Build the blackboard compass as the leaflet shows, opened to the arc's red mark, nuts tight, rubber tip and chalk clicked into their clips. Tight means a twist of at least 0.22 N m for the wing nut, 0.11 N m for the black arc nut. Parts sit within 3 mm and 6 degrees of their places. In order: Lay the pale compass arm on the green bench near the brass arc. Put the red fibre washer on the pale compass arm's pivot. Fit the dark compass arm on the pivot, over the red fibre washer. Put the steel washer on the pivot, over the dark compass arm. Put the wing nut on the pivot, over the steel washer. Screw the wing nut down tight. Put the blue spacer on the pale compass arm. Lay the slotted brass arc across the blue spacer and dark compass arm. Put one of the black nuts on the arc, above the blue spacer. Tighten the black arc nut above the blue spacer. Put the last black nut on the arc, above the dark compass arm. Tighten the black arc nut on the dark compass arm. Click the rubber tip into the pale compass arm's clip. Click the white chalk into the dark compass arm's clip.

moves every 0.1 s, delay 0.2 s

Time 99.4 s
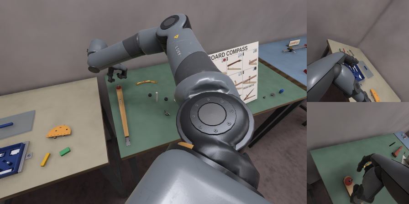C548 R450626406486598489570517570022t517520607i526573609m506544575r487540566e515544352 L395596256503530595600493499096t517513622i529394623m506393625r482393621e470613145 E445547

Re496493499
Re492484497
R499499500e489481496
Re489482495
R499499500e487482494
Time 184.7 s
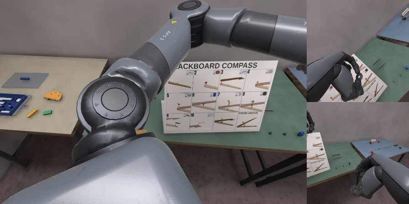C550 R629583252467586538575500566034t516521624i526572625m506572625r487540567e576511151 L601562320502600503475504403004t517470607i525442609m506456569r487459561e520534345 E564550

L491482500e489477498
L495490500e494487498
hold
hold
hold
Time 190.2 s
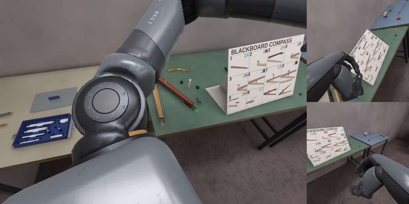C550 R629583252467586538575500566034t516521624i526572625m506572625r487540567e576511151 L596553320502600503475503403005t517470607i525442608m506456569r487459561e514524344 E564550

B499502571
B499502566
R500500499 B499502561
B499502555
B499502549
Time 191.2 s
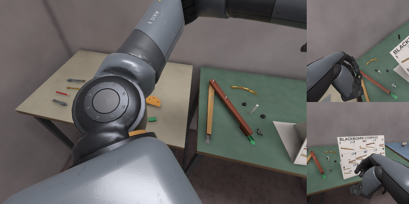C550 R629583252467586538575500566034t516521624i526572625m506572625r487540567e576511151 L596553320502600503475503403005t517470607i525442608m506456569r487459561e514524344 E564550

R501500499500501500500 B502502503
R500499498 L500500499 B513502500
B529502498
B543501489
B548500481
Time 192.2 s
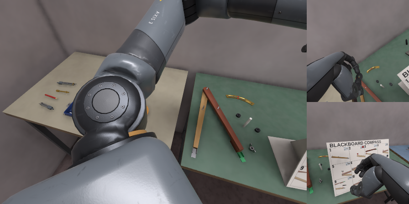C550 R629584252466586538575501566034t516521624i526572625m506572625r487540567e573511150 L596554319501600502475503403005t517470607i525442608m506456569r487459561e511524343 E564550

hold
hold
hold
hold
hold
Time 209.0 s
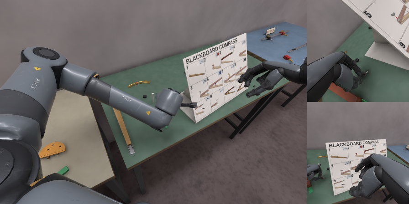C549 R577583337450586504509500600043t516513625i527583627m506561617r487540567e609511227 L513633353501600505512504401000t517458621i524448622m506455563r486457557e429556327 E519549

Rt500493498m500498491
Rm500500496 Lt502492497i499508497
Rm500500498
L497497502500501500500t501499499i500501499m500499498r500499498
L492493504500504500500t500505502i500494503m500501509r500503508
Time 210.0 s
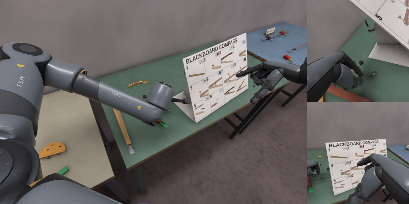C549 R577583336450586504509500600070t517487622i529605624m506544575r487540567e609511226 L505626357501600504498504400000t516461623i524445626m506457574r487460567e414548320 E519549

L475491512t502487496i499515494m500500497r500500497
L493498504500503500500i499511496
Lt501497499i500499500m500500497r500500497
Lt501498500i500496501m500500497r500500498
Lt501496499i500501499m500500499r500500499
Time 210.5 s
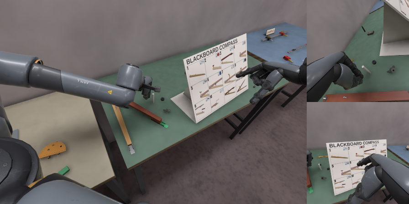C549 R577584337450587504509500600070t517487622i529605624m506544575r487540567e610511227 L492620364502600503477503403000t515460624i523453624m506457572r487460564e403541312 E519549

Lt501495499i500504499r500499499
Lm500500499
hold
Lt501498499i500503499
Lt501499499i500501499m500500501r500500501
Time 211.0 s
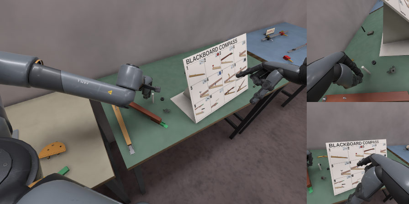C549 R577584337450586504509500600070t517487622i529605624m506544575r487540567e609511227 L492620364502600503477503403000t515458623i524449625m506457570r487459562e403541312 E519549

Lm500500503r500501502
Lt501497499i500501499
hold
Li500499500
Lt501497499
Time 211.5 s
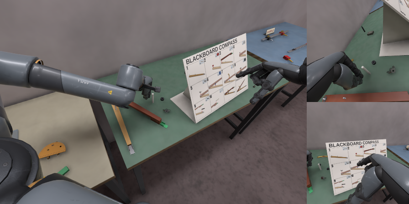C549 R577584337450586504509500600070t517487622i529605624m506544575r487540567e609511227 L492620364502600503477503403000t515461623i524451624m506457572r487460564e403541312 E519549

Li500498500r500500501
Lm500500501
Lt501496499
hold
hold
Lm500500499
hold
Lt501497499
hold
hold
Lr500500499
hold
hold
hold
hold
hold
hold
hold
hold
hold
hold
hold
hold
hold
Li500498500
hold
hold
hold
hold
hold
hold
hold
hold
Li500497500
Lt500497499
hold
Li500498500m500500499
Lt501497499i500498500r500499499
Li500498500
hold
Lm500500499
hold
Lr500500499
Lt501497499i500499500
hold
hold
Li500498500
hold
hold
hold
hold
hold
hold
hold
hold
Lt501497499
hold
hold
Li500498500
Li500498500
Li500498500
Li500498500m500500499
Li500498500
Li500498500
Li500498500
Li500498500
Li500498500
Li500498500
Li500498500
Li500498500
Li500498500
Li500498500
Li500498500
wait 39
Li500497500
hold
hold
Li500498500
Li500498500r500500499
Li500498500
Li500498500
Li500498500
Li500498500
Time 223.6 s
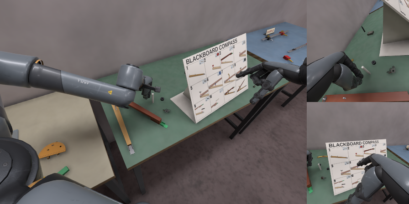C549 R577584337450586504509500600070t517487622i529605624m506544575r487540567e609511227 L492620364502600503477503403000t514461623i524451624m506457569r487459561e403541312 E519549

Li500498500
Li500498500
Li500498500
Li500498500
Li500498500
Li500498500
Li500498500
Li500498500
Li500498500
Li500498500
Li500498500
Li500498500
Li500498500
Li500498500
Li500498500
Li500498500
Li500498500
Li500498500
Li500498500
Li500498500
Li500498500
Li500498500
Li500498500
Li500498500
Li500498500
Li500498500
Li500498500
Li500498500
Li500498500
Li500498500
Li500498500
Li500498500
Li500498500
Li500498500
Li500498500
Li500498500
Li500498500
Li500498500
Li500498500
Li500498500
Li500498500
Li500498500
Li500498500
Li500498500
Li500498500
Li500498500
Li500498500
Li500498500
Li500498500
Li500498500
Li500498500
Li500498500
Li500498500
Li500498500
Li500498500
Li500498500
Li500498500
Li500498500
Li500498500
Li500498500
Li500498500
Li500498500
Li500498500
Li500498500
Li500498500
Li500498500
Li500498500
Li500498500
Li500498500
Li500498500
Li500498500
Li500498500
Li500498500
Li500498500
Li500498500
Li500498500
Li500498500
Li500498500
Li500498500
Li500498500
Li500498500
Li500498500
Li500498500
Li500498500
Li500498500
Li500498500
Li500498500
Li500498500
Li500498500
Li500498500
Li500498500
Li500498500
Li500498500
Li500498500
Li500498500
Li500498500
Li500498500
Li500498500
Li500498500
Li500498500
Li500498500
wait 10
Le498507499
Le496514498
Le494518497
Le493521497
Le495524496
Le496524496
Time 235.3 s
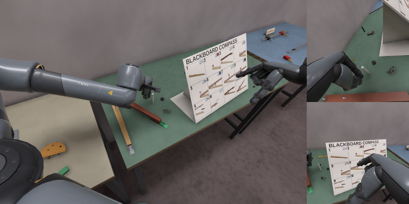C549 R577584337450586504509500600070t517487622i529605624m506544575r487540567e609512227 L492620364502600503477503403000t514461623i524451624m506457569r487459561e401546311 E519549

L500500500e496524495
Le498525495
Le499528494
Le499529493
Le500530492
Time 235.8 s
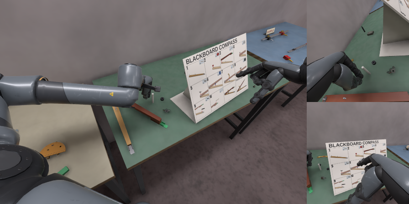C549 R577584337450586504509500600070t517487622i529605624m506544575r487540567e609511227 L492620364502600502477503403000t514461623i524451624m506457569r487459561e399562308 E519549

L500500500
hold
L500499500
hold
hold
hold
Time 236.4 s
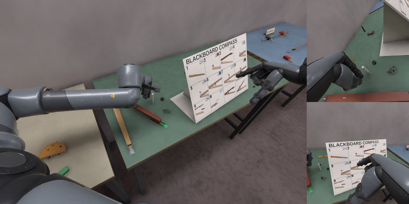C549 R577584337450586504509500600070t517487622i529605624m506544575r487540567e609511227 L492620364502600502477503403000t514461623i524451624m506457569r487459561e399570306 E519549

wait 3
L501499500500502500500
L501498500500503500500i500498500
L502497499501505500500t501499499i501496500m500500501r500500501
L504496498501507501500t501502500i501493501m500500503r500501504
L505494498501508501500t500509500i501485502m500500505r500501505
L505493498501510500500t501504500i501491501
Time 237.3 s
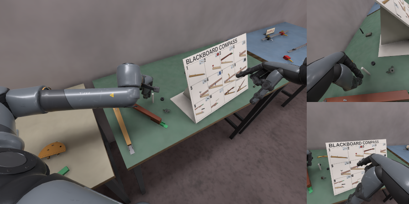C549 R577584337450586504509500600070t517487622i529605624m506544575r487540567e609511227 L492619364502600503471504404000t514461623i524451624m506457570r487459562e399569306 E519549

L506494498501512500500t501507500i501490499r500500502
L508495497500514501500t501502500i500497499
L510497496501516501500t501507501i501493500
L511499496501518501500t500504501i500496500
L513500496501520501500t501508500i501492500
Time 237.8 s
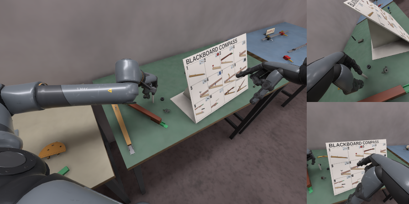C549 R577584337450586504509500600070t517487622i529605624m506544575r487540567e609511227 L497616362501600504448505415006t516470623i525437625m506457574r487460567e398566306 E519549

L514501496502521501500t500502500i500498500
L515504495502522500500t501506500i501494500
L516506496501523500500t500502500i500498500
L516509497501525501500t501507500i501493500
L517512498502525501500t500502500i500499500
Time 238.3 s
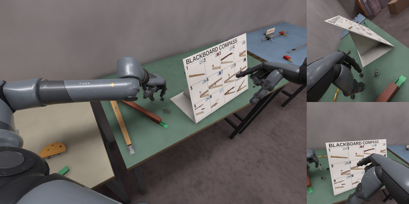C549 R577584337450586504509500600070t517487622i529605624m506544575r487540567e609511227 L505618360502600506419506442018t516477623i526429625m506457574r487460567e400565308 E519549

L517517499502524501500t500506501i500495500
L515520500502522501500t500502500i500499500
L512520500501517501500t500504500i500496500
L509518499501512500500
L506514499501507500500
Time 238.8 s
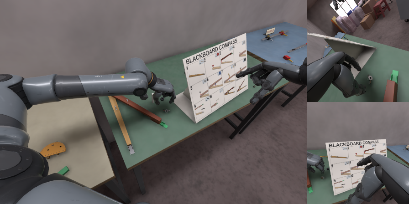C549 R577584337450586504509500600070t517487622i529605624m506544575r487540567e609511227 L513627359503600508402505480026t516483624i526425625m506457574r487460567e407567314 E519549

L503510499501504500500
L501505500
L500502500
hold
hold
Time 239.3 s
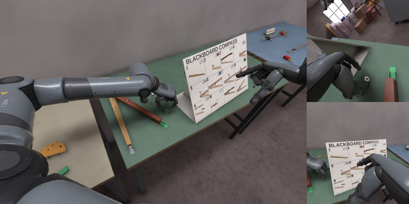C549 R577584337450586504509500600070t517487622i529605624m506544575r487540567e609511227 L515632359504600509401505487028t516485624i526423625m506457574r487460567e410569315 E519549

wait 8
L500503500
L500508501t500499500
L501513502499500501500
L501515502i500501500
L501514501
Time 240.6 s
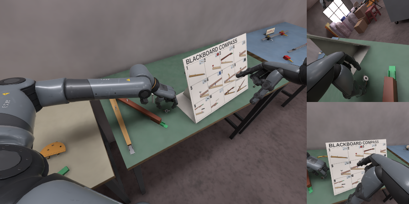C549 R577584337450586504509500600070t517487622i529605624m506544575r487540567e609511227 L515635360503600508401505487028t516484624i526423625m506457574r487460567e411571315 E519549

L501511500t500499500
L500507500i500501500
L499504500
L500502500
Lt500497500i499504500
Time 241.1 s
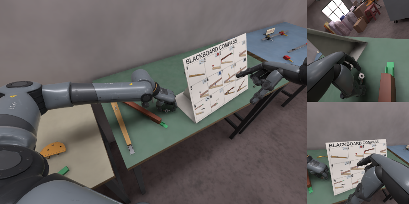C549 R577584337450586504509500600070t517487622i529605624m506544575r487540567e609511227 L515640360503600508401504487027t517483624i526424625m506457574r487460567e412573315 E519549

Lt500495500i499506500
Li499506500
Lt500495500i499506500
Lt500495500i499506500
Li499507500
L500502500t500495500i499507500
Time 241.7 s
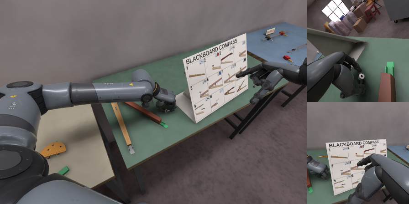C549 R577584337450586504509500600070t517487622i529605624m506544575r487540567e609511227 L515640360503600508401504487020t516480624i525432625m506457574r487460567e412573315 E519549

Lt501496499i500505498
Lt501491498i499507497m500500498r500500498
Lt502487497i499510496m500500497r500500497
Lm500500497
Lt502488498i499510497m500500497r500500497
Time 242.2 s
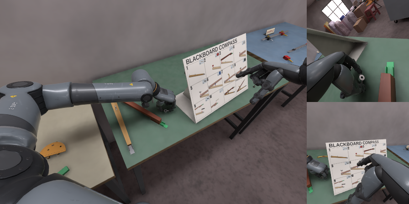C549 R577584337450586504509500600070t517487622i529605624m506544575r487540567e609511227 L515640360503600508401504487017t516480624i525436625m506457574r487460566e412573315 E519549

Lm500500497r500500497
Lm500500497r500500497
hold
Lm500500497r500500497
hold
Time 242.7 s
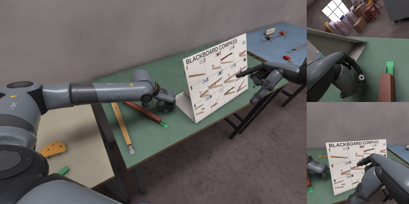C549 R577584337450586504509500600070t517487622i529605624m506544575r487540567e609511227 L515640360503600508401504487016t516479623i525436625m506456569r487460561e412573315 E519549

hold
Lm500499497r500499498
hold
hold
Lr500498499
hold
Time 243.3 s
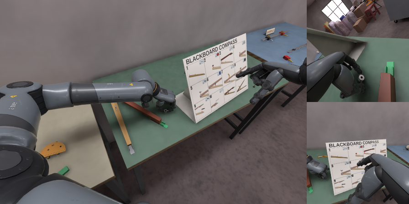C549 R577584337450586504509500600070t517487622i529605624m506544575r487540567e609511227 L515640360503600508401504487016t516479623i525436625m506455564r487458557e412573315 E519549

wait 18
L501500500
L502499500500501500500
L506498499500504499500t502490499i499508498
L510498498500506499500t502493499i499505499
L512499499500507500500t502494499m500500502r500501502
L512501499500507501500t502495499r500501503e511498507
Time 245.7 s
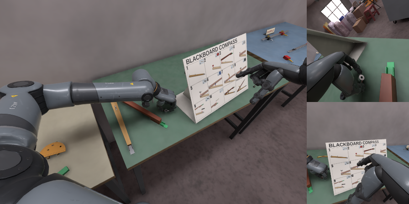C549 R577584336450586504509500600070t517487622i529605624m506544575r487540567e609511227 L516640360503600508401504490016t516478623i525436625m506455564r486457556e413573315 E519549

L508502499500505500500m500500503
L504501499t501496500i500504499m500500501
L501501499500501500500t500498500i500501500m500500499r500500499
Lt500499500i500499500
L500501500t500501500i500498500
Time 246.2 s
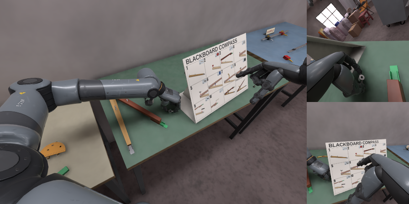C549 R577584337450586504509500600070t517487622i529605624m506544575r487540567e609511227 L521640359504600508400504500018t516480624i525435625m506455566r487458559e417573318 E519549

Lt500502500i500498500
Lt500503500i500498500
Lt501506500i501493500m500500501r500500501
Lt501510500i501490500m500501505r500501504
Lt501510500m500500506r500502506
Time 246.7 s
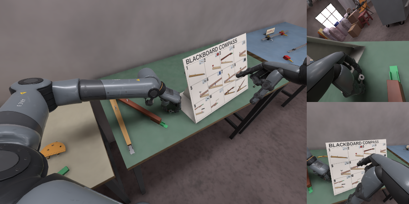C549 R577584337450586504509500600070t517487622i529605624m506544575r487540567e609511227 L521640359504600508400504500020t516481623i525432625m506455565r487458558e417573318 E519549

Lt501508500m500500506r500501506
Lt501506500m500500505r500500504
Lm500500504r500500503
L500501501499500500500t500502500i500501500
L500500501495500501500
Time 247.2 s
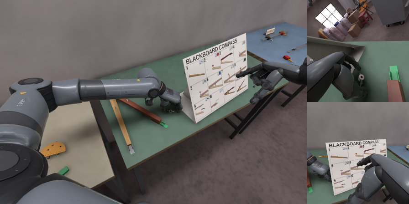C549 R577584337450586504509500600070t517487622i529605624m506544575r487540567e609511227 L521640359504600508400504500034t517490623i526422625m506456573r487459565e417573318 E519549

L500500502490500502500
L500500504482500503500t500499500
L501500505476500504500t500496500
L502500505472500505500t500494500
L502501505471500505500t500494500
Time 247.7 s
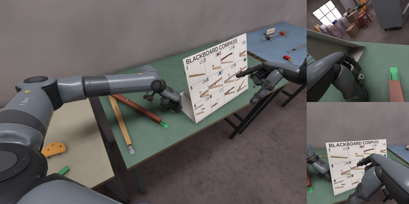C549 R577584337450586504509500600070t517487622i529605624m506544575r487540567e609511227 L521640360500599488400500499035t517491623i526423626m506456575r487460566e425574322 E519549

L501502504472500505500
L501503504474500505500
L501502504479500504500
L500502502486500503500
L499502501493500502500
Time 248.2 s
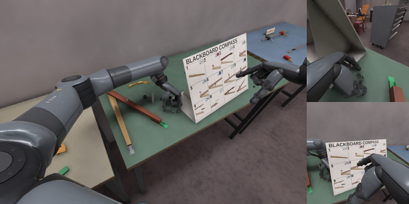C549 R577584337450587504509500600070t517487622i529605624m506544575r487540567e609511227 L522640360492580441400491502028t517485623i526423626m506456575r487460566e451577325 E519549

hold
hold
hold
L499500500
hold
